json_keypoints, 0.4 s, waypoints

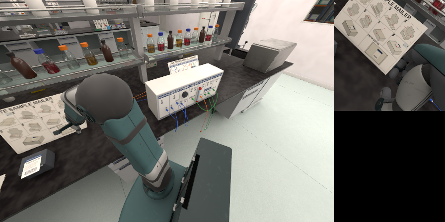R 589 -23 1028, 16 16 -97, 94 -32 10, 11, tips 17 28 106, 17 66 108, 7 43 74. Base. Head -66 46. Camera -26 99 1559, 29 -64 -72, -91 -41 0
{"arm": {"points": [570.0, -42.9, 1144.8, 574.2, -18.4, 1026.3, 603.8, -28.5, 1029.5], "thumb": [17.1, 28.0, 106.0], "index": [17.4, 65.8, 107.7], "middle": [6.5, 43.1, 73.6]}, "base": [0.0, 0.0, 0.000], "head": [-1.149, 0.798]}

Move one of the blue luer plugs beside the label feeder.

{"arm": {"points": [569.5, -43.5, 1144.9, 573.6, -18.8, 1026.5, 603.6, -29.0, 1029.7], "thumb": [16.9, 27.8, 106.0], "index": [16.8, 66.1, 107.8], "middle": [6.5, 43.4, 73.3]}, "base": [8.3, -1.0, -0.243], "head": [-1.147, 0.798]}
